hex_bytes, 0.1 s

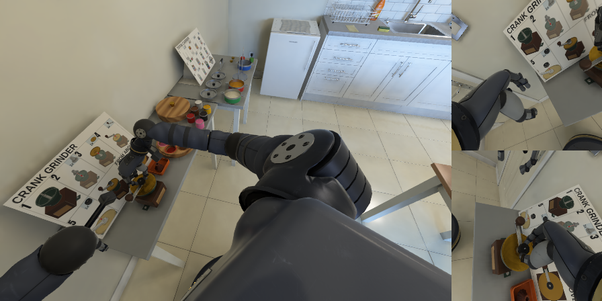R -332 588 319, 0 100 0, -76 0 -65, 10, tips 13 28 124, 15 63 125, 6 44 70, -10 40 62, -21 39 56. L -367 531 89, 0 100 0, 97 0 -24, 50, tips 15 -14 124, 24 -79 125, 7 -79 125, -10 -40 66, -21 -39 60. Base. Camera 730, 0 78 62, 100 0 0

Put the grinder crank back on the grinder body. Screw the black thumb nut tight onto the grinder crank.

8008008008018029ABFFF8008008008008008008008008008008008007FD8027F18008008008008008007A9800800800800800800800800800800800800800800800800800800
